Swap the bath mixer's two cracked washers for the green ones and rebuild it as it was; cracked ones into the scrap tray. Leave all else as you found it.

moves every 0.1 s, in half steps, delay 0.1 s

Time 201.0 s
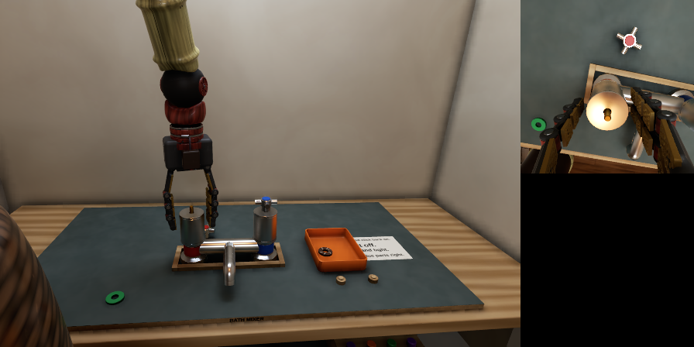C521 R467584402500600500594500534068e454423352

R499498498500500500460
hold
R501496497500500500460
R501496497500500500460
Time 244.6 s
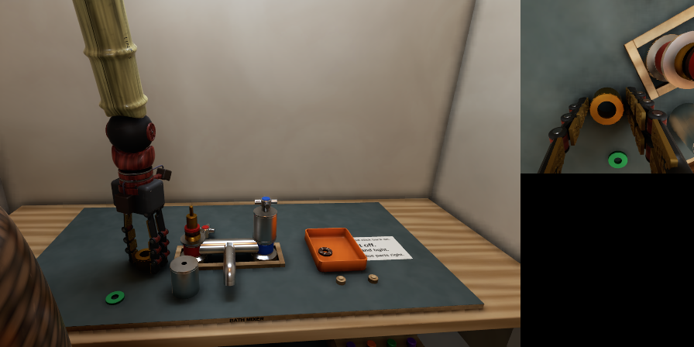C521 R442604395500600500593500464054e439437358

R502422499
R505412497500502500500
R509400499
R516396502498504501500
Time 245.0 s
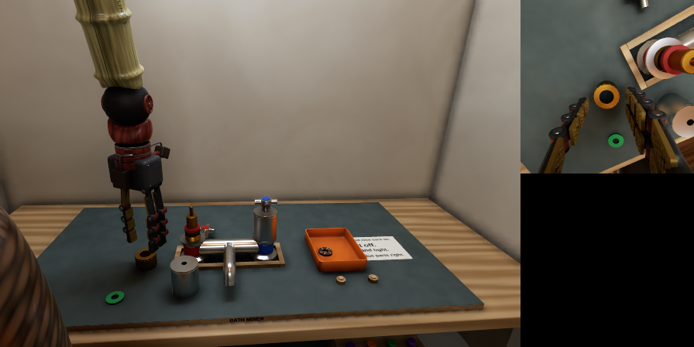C521 R443589396500600501593500464052e439426353

R525396505498506501500
R536400510498508501500
R554412512498510501500
R570428516498514501500
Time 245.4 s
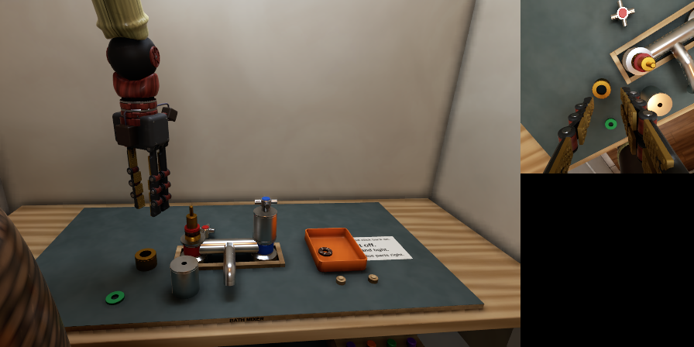C521 R448569397500600501592501460039e441411344

R585460520500516500500
R587490522499516498500
R565522514499512498500
R537536509500508500500
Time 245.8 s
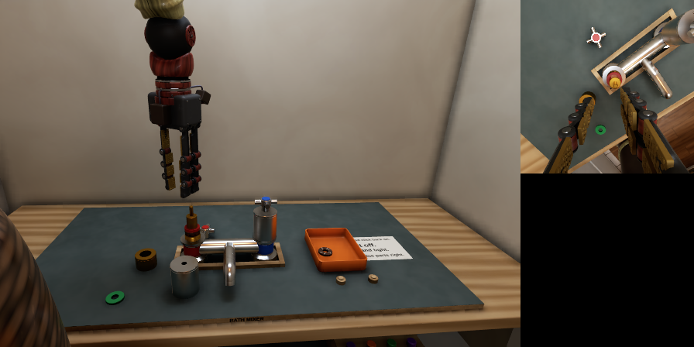C521 R464563401500600500587500450039e449408341

R513528501
hold
hold
R499496496
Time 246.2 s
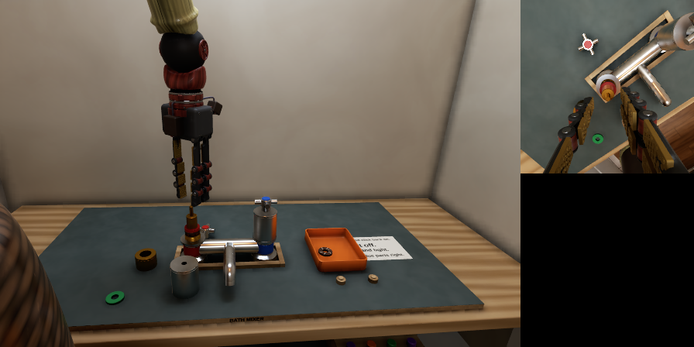C521 R467568402499600500586501448039e452412344

hold
hold
hold
R500498500
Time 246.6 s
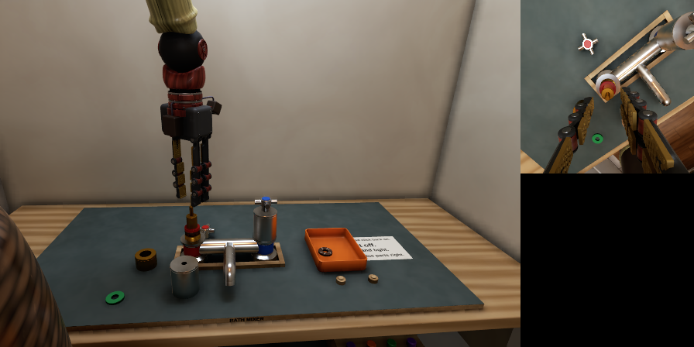C521 R467568402499600500586501448039e452412344

R500498500
hold
hold
hold
R499528496
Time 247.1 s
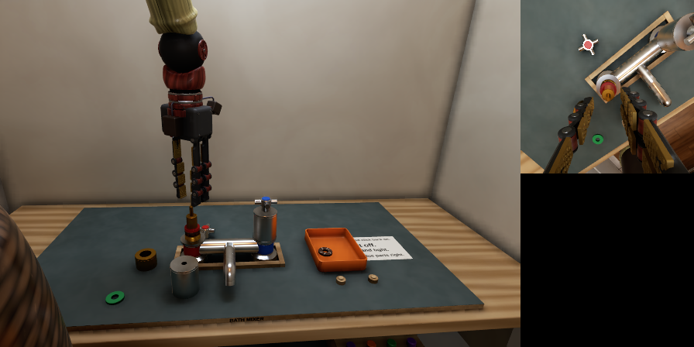C521 R467568402500600500586501448039e452412345

R499558496
R500578493
R502568499
R501540497
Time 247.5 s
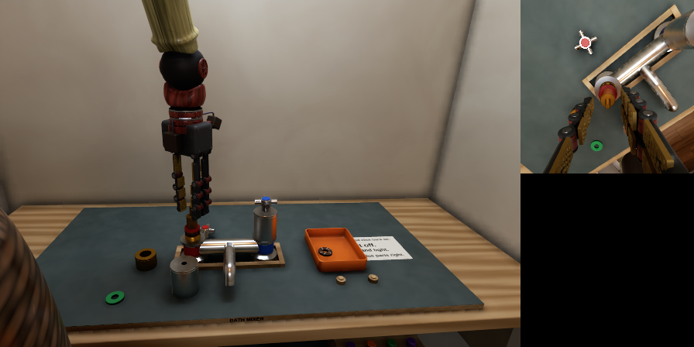C521 R467580402499600500586501448039e453422350

R499512496
hold
R499496496500500500461
hold
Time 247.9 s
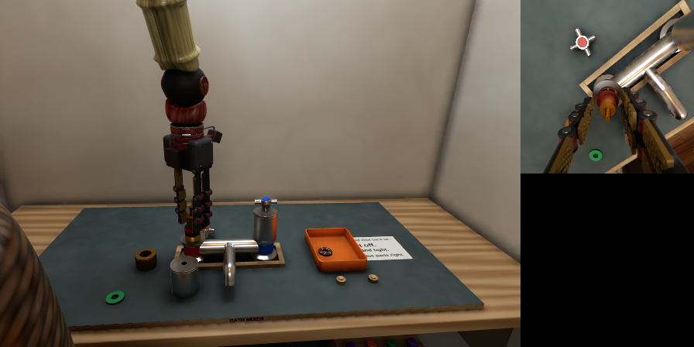C521 R467583402499600500586501448039e454423351

hold
hold
hold
hold
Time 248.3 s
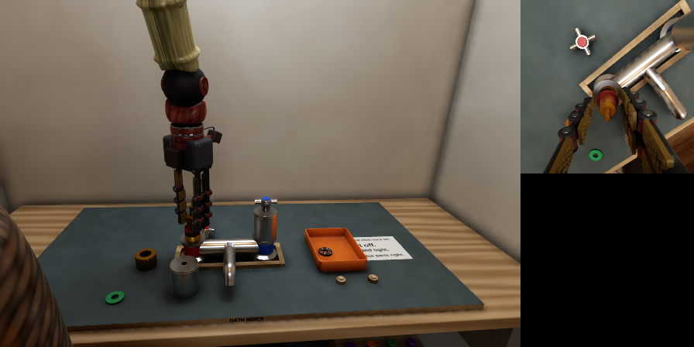C521 R467584402499600500586500448038e454423351

hold
hold
hold
hold
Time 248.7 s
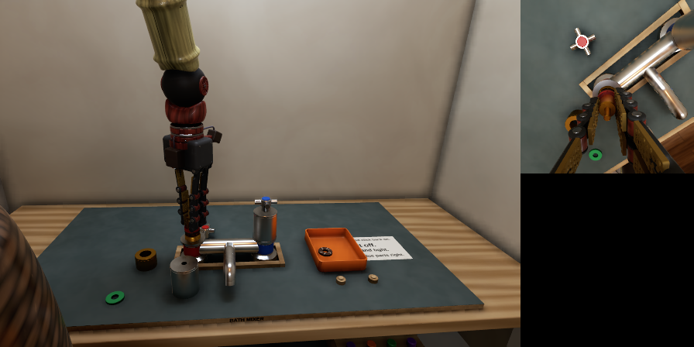C521 R467583402499600500586501448021e454423351

hold
hold
hold
hold
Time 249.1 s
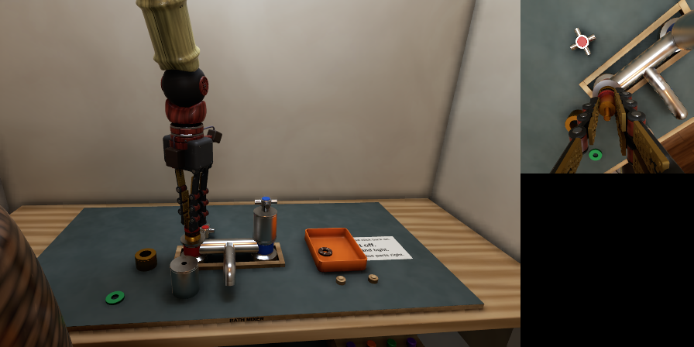C521 R467583402499600500586501448021e454423351

hold
hold
R499494496
hold
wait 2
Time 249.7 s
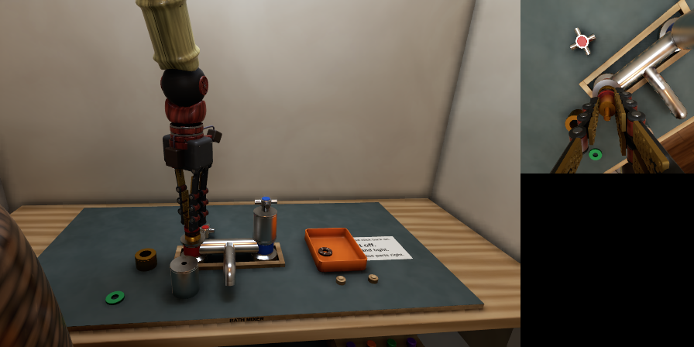C521 R466583402499600500586501448021e454423351

R501482497
R497466499
R486452507500498500500
R468454517500494500500
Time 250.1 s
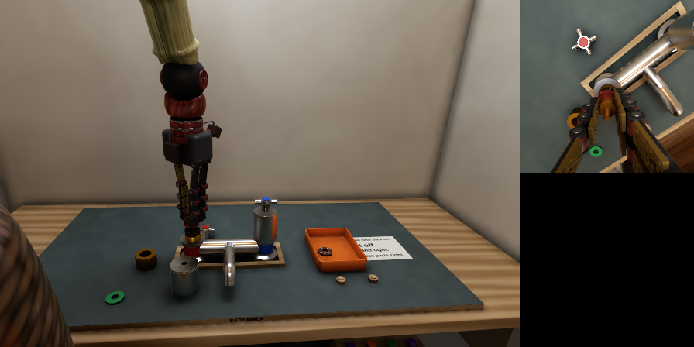C521 R466579402499600500586501448021e453421350

R441472534499486498500
R421498548500482500500
R421536550500482500500
R433566540501486502500
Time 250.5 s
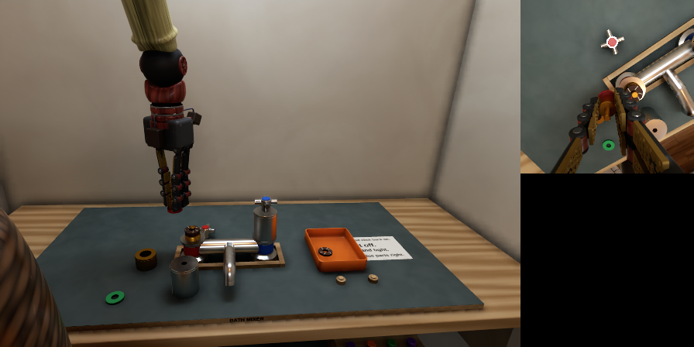C521 R454576410500600500590500457021e446419351

R455588526501490502500
R474592515503494501500
R491584504
R497564499
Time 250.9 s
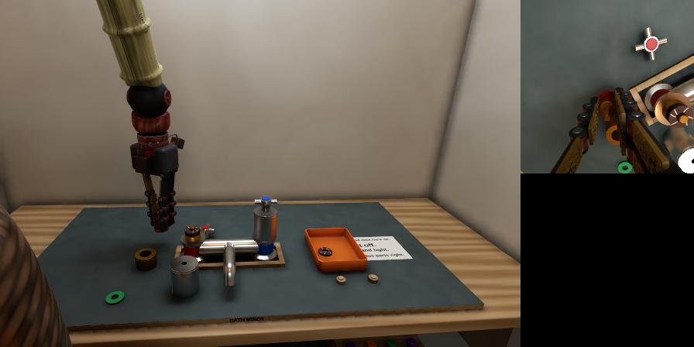C521 R445594415500600499593499463021e440433360

R501542497
R501526497501500502514
R502512496
hold
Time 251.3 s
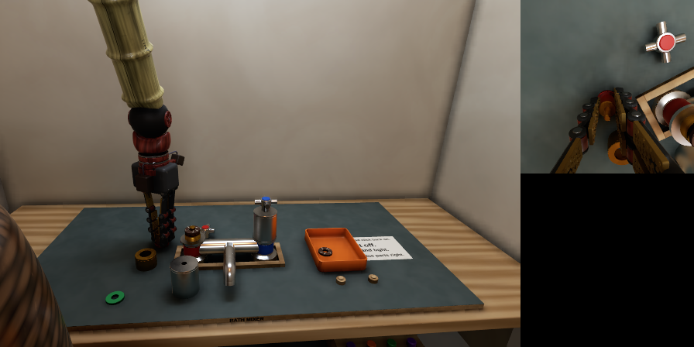C521 R445603415500600500593500463021e440441363

R502496499502500499500
hold
hold
hold
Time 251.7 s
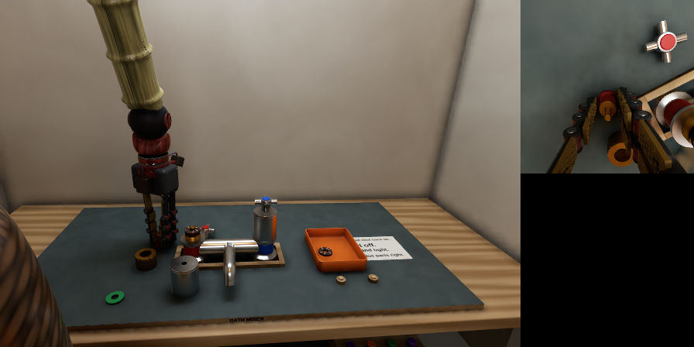C521 R445603415500600500593500463035e440442363

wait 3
R503476498
R503456498
R502440499
R501438494498500501512
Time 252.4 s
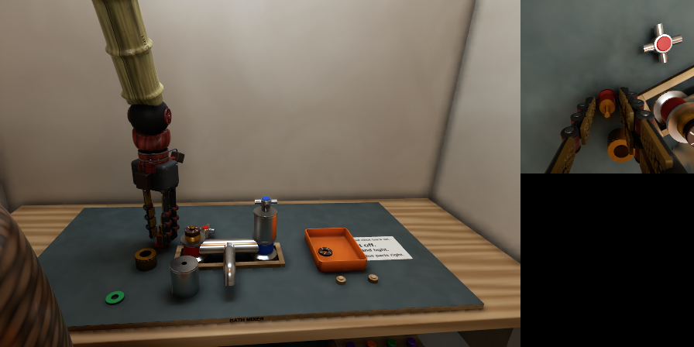C521 R445599416500600501593500463035e440439362

R508422494
R518408488500504500500
R544410473500510500500
R568426457500514500500
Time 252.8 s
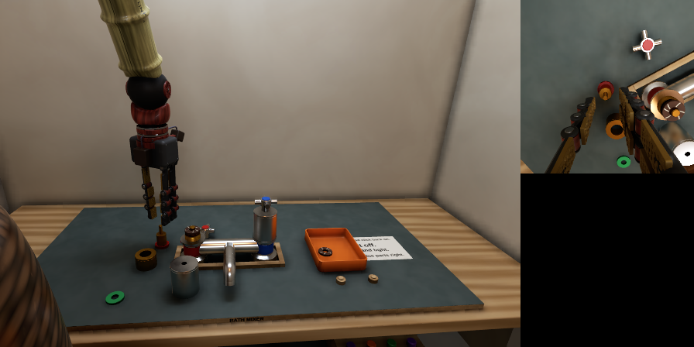C521 R446585415500600500593500462036e441427357

R586456445498518501500
R589486446498518501500
R569520456498514501500
R541538475499510498500
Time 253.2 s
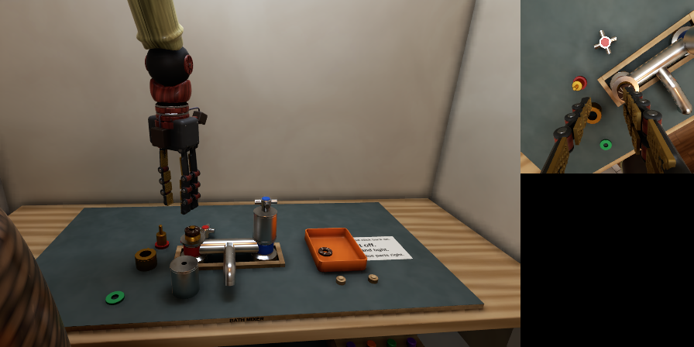C521 R461575405499600501588501452047e450417349

R515530490
hold
R499496498
hold
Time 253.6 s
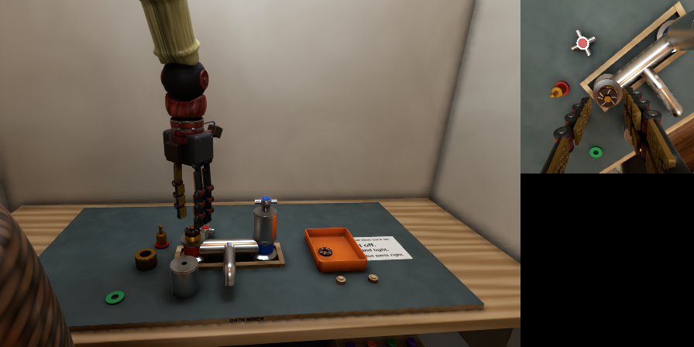C521 R467581402500600500585500448047e453421350

hold
R501522497
R499544496500500500460
R498540494500500500460
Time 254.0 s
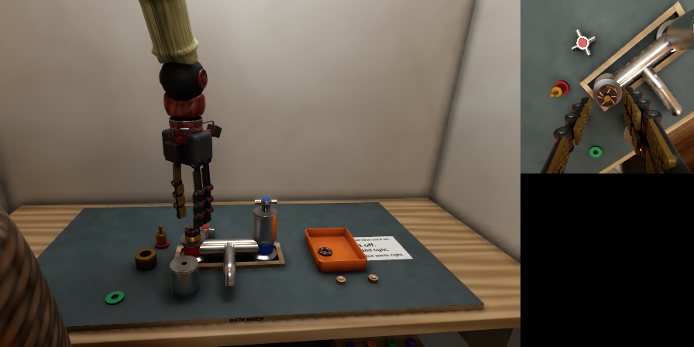C521 R467581402500600500585500448047e453422350

R499514498500500500460
hold
hold
R501496497501500502460
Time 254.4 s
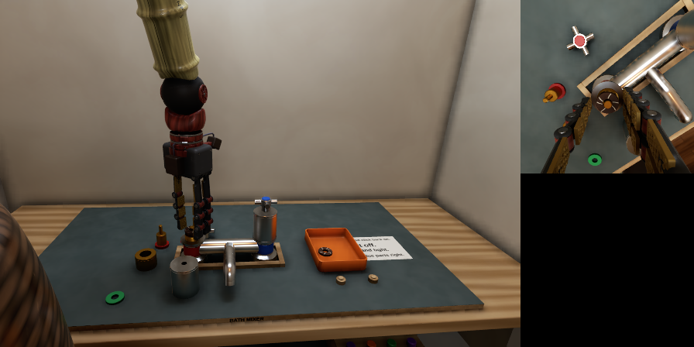C521 R466587402500600500585500448044e454426352

R502496499501500502463
hold
hold
R501498497
